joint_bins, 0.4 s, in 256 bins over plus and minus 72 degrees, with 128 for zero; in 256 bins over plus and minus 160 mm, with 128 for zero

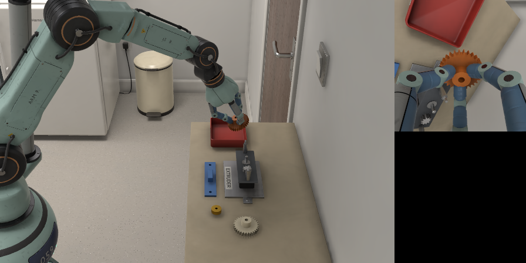R joints -41 21 92 -13 33 35, 468 396 124, 35 27 -89, 90 17 41, 18, tips 0 -16 146, 16 9 146, -15 8 146. Torso joints 202. Base. Camera 657 -823 890, -20 81 -55, 97 24 0

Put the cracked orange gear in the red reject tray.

117 154 88 133 171 133 6 128 127 129 128 129 128 129 128 127 128 128 128 128
